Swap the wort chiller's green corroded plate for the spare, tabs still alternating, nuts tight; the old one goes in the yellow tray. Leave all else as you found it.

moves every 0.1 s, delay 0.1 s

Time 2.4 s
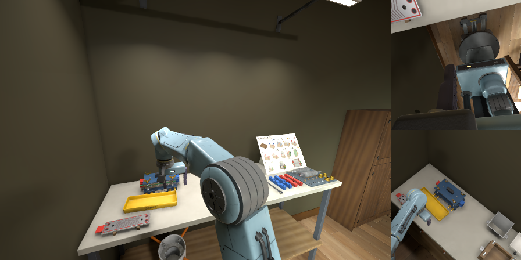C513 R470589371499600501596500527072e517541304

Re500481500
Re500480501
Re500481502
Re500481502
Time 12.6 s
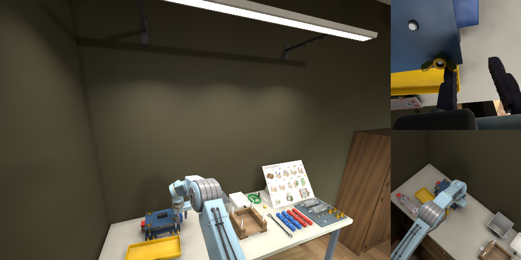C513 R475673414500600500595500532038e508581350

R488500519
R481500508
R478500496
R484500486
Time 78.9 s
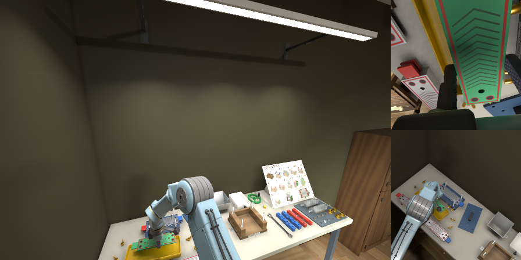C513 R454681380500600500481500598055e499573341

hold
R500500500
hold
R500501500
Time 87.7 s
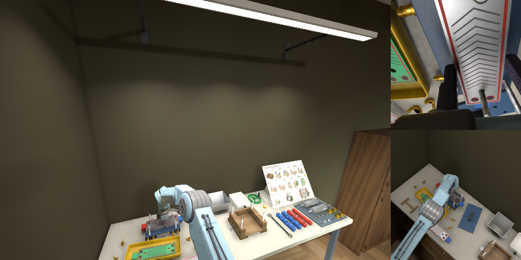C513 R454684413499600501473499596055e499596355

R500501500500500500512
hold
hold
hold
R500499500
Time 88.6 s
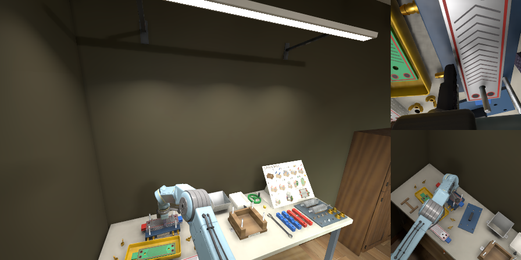C513 R454681412499600501473499596067e500593354

R525477472
R528477467
R526484470
R521493476
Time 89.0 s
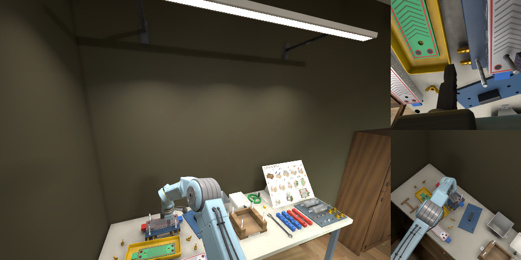C513 R464671401499600501473499596067e508576347

R518499479
R519502477
R525509471
R530515465500499499500
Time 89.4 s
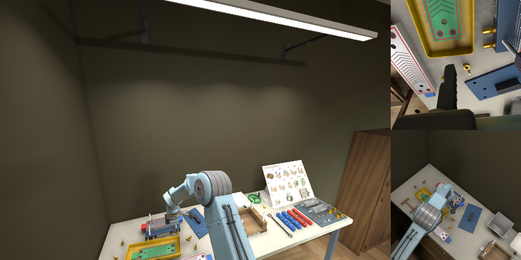C513 R473670391499600501473499596067e514567342

R534519462
R534520460499500499500
R533519462
R532519463
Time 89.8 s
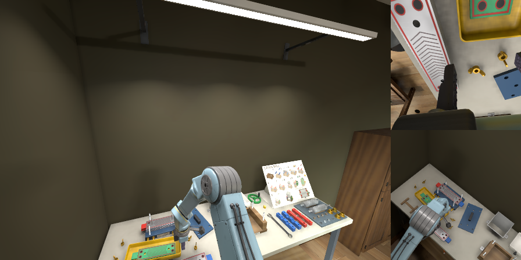C513 R486678375500600501472499596067e518561337

R526515470
R518511478
R509505489
hold
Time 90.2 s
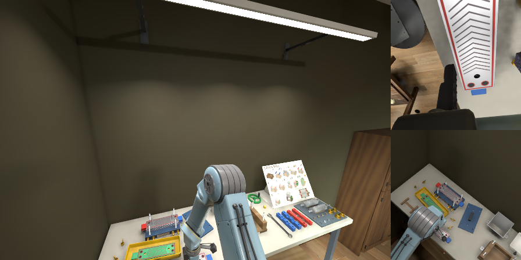C513 R497684362500600500473500596067e520559335

hold
hold
hold
R496505500
R492510499
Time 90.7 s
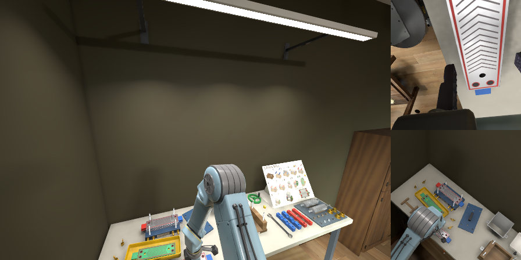C513 R498684361500600500472500596067e520559335

R492514499500500501500
R496516500
R499516501
R499513501500500500494
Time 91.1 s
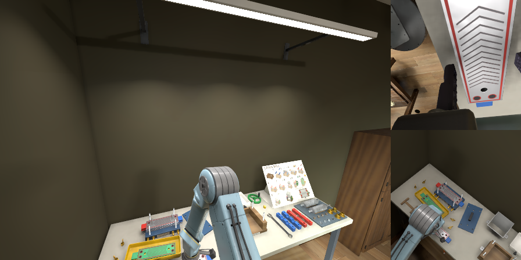C513 R495690361499600500472500596067e516563338

R499508502
R499504503
hold
hold
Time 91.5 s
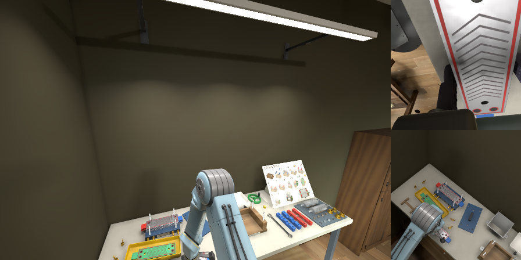C513 R495694362499600500473500596061e514566341

R500500501500500500460
R500500501500500500460
R500500500501500500460
R500500500501500500490
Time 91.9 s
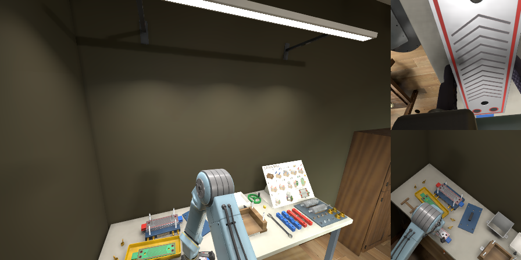C513 R495694362499600500472500596056e514566341

R500500500500500500490
R500500500500500500490
hold
hold
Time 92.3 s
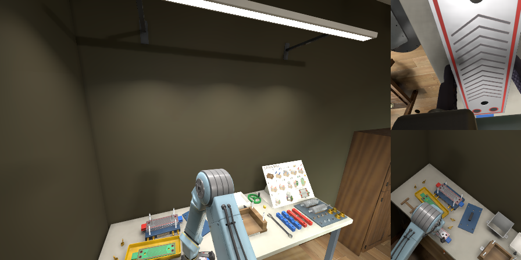C513 R495694362499600500472499596056e514566341

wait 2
R499489501
R497480504
R490475513
R482476523500500500500
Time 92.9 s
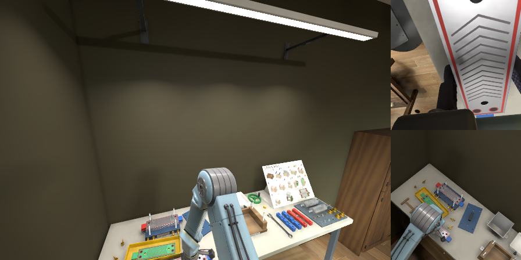C513 R494690363499600500473499596056e516563339

R474477532
R470478536
R468477539
R469477539
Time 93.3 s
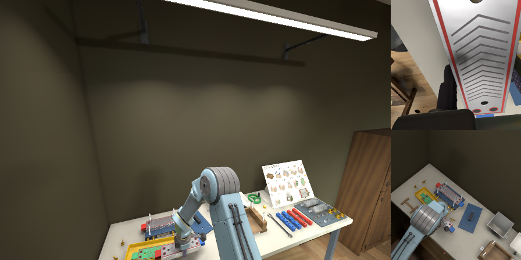C513 R484680375500600500473500596056e517563339

R468477539
R468479539
R467485540
R466490541501500501500
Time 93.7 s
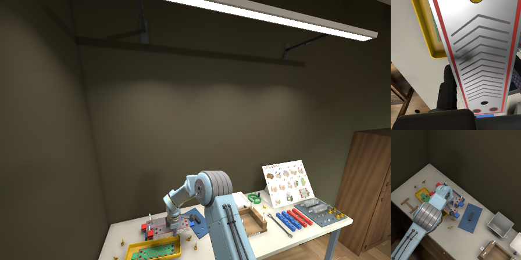C513 R471671392500600500473500596056e513569343

R467496541
R470498538
R479503528
R487506517
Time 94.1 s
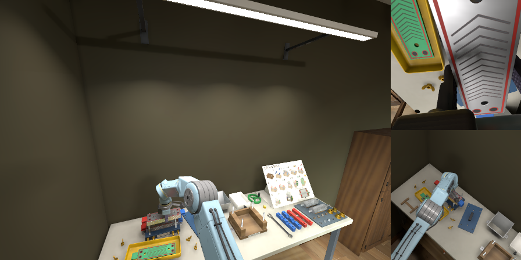C513 R457669409500600500473500596056e503584350

R495504507
R499500502
hold
hold
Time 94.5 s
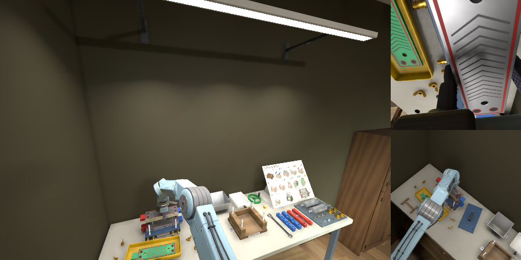C513 R454671413499600500473500596056e500590352

R500502500
R500504500501500501500
R500506500
R501504500
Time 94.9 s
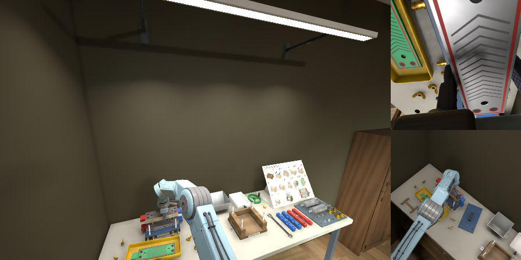C513 R454673413499600501473499596056e500590352

R501503499
hold
hold
hold
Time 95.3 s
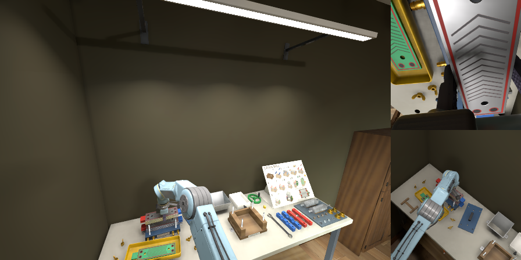C513 R454674413499600501473499596056e500590352

R499497500
R498497500
R499498499
hold
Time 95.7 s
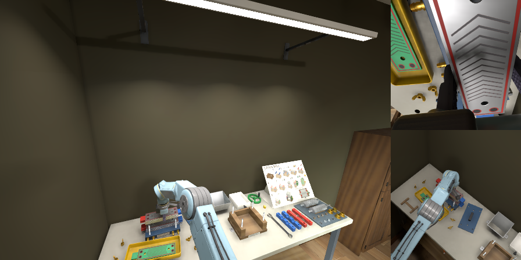C513 R454674413499600501473499596056e500591353

R501498499
R502498500
R502498501
R501498502
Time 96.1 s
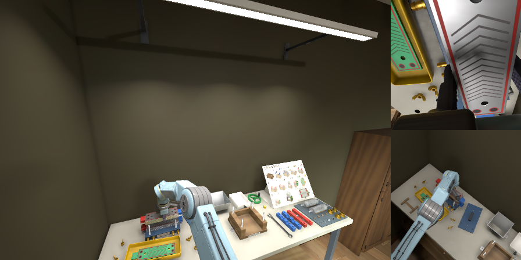C513 R454674413499600501473499596056e500590352

R500499502
R499499502
hold
R498499501
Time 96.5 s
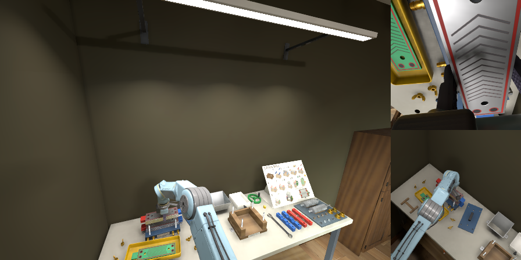C513 R454674413499600500473499596056e500591353

hold
R498499500
R499499500
R500499500
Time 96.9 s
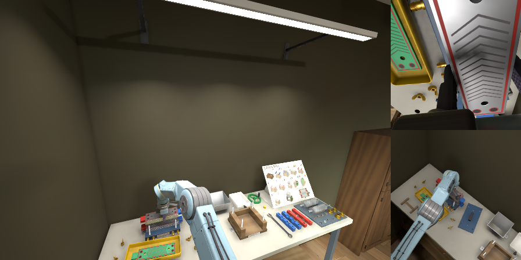C513 R454674413499600501473499596056e500591353

hold
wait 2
R500504500
R500510500
R500514500
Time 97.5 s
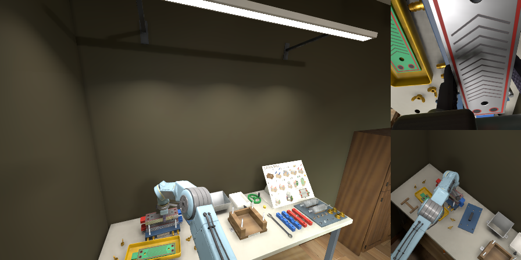C513 R454676413499600501473499596056e500591353

R500513500
R499510500
R499508500
hold
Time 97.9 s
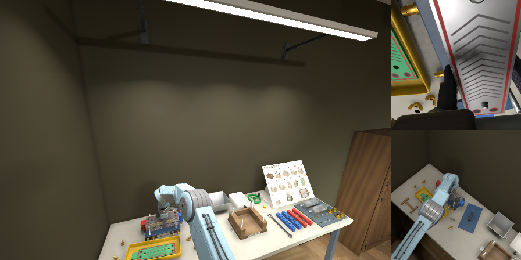C513 R454682413499600501473499596056e499594354

R500500500
hold
hold
R500501500500500500511
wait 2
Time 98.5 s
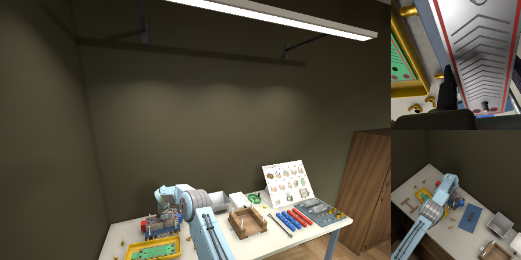C513 R454682413499600501473499596056e499595354

hold
R500496500
R501489498
R503482498500502500500
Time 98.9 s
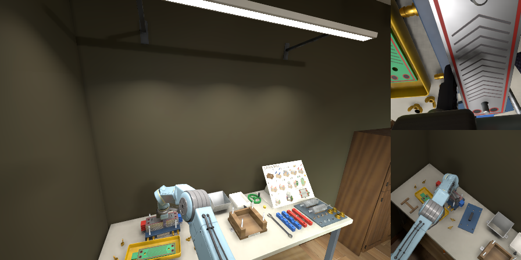C513 R454682413499600501473499596067e499595354

R507478500500505500500
R517480504500513500463
R531485509500524500500
R541491514499532499500
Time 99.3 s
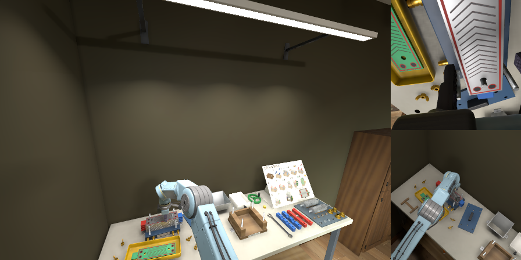C513 R457673413499600501482499598066e502588352

R547494516499537499500
R541498514500533500500
R531502510500524500500
R523508507499519500500
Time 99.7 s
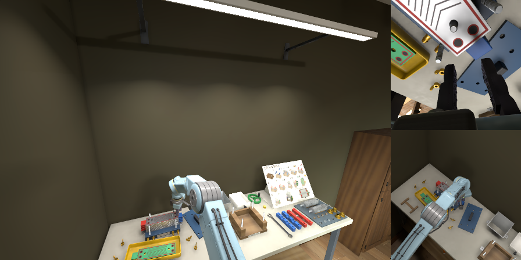C513 R476670419499600501531499595030e509585353

R524512508500520499500
R533518511500525499500
R538522513500530500500
R536523512500529500500
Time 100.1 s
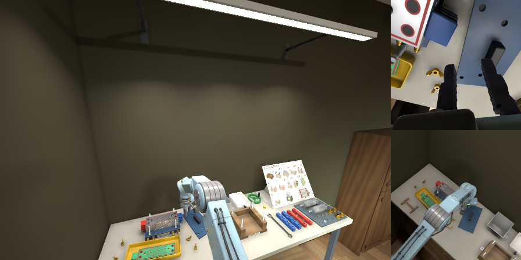C513 R487675423500600501560500580030e513587355

R527520508500521500500
R514515504500512500500
R506506502
hold
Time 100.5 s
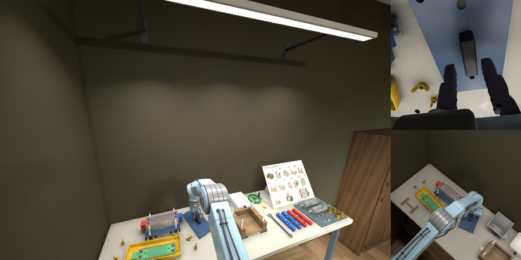C513 R499684427500600500583500556030e517592358

hold
hold
R500506501
R501512502
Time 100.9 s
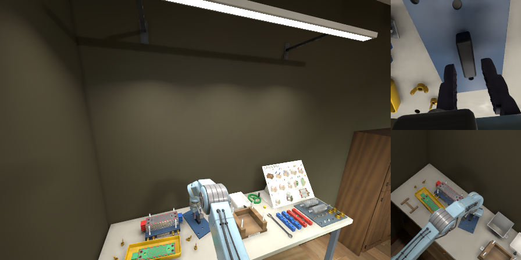C513 R499684427500600500583500556030e517592358

R502515502
R502512501501500500493
R502508501
R502503502
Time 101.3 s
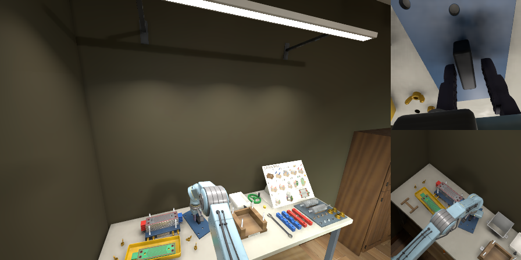C513 R500690428500600501583500556028e517595360

hold
hold
R500500500500500500477
hold
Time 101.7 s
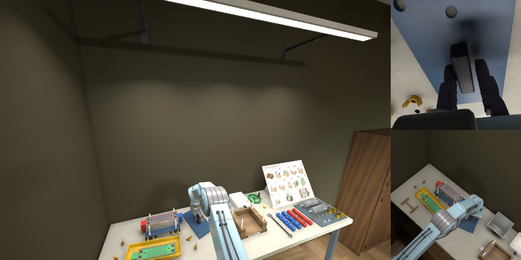C513 R501690428500600501583499556023e518596360

hold
hold
hold
hold
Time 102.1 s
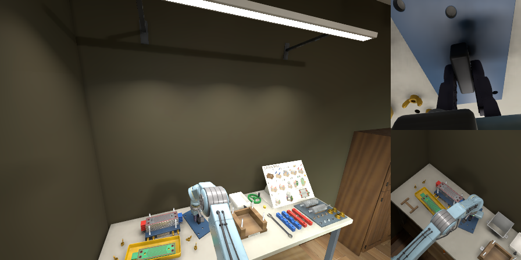C513 R501690428500600501583500556018e518596360

R500489500
R499476500500499500500
R496460500500496500500
R491453498500494500500
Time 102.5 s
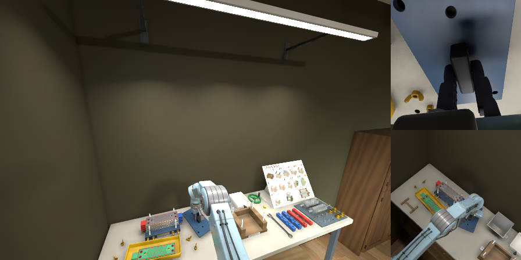C513 R501686428500600501583500556018e518593359

R484458496500489500500
R476471494500483499500
R466484493500477499500
R458492491500471500500
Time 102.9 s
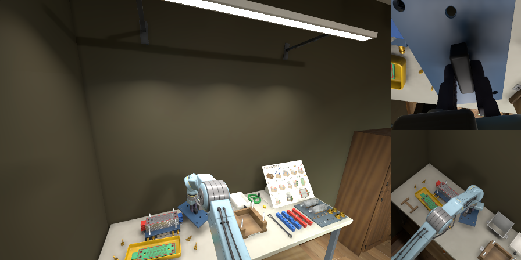C513 R494670426500600501572499570018e516585355

R452496490500468501500
R444495490500466502500
R436498487499464504500
R432500483498462504500
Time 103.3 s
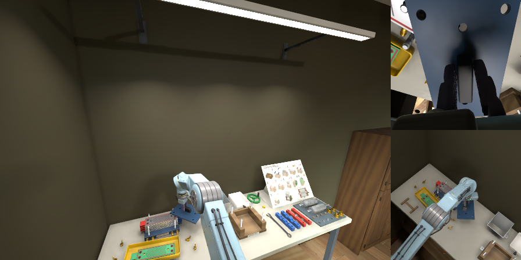C513 R479666424504600502537496593023e507586353

R449500487499465502500
R469499494499475502500
R483502497499487501500
R496501499
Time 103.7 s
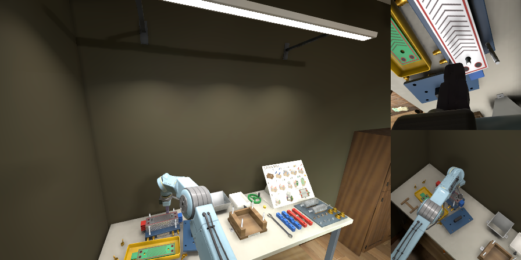C513 R457666419500600501490499599000e499591352

hold
hold
R510502496499511502530
R523504492499524503500
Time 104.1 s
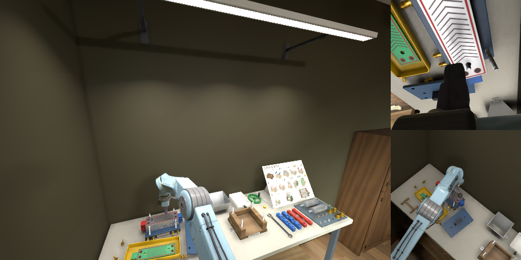C513 R456666418500600501487499599000e499591352

R535506489498536504500
R541508486496544506500
R546510484495548506500
R545512484494548506500
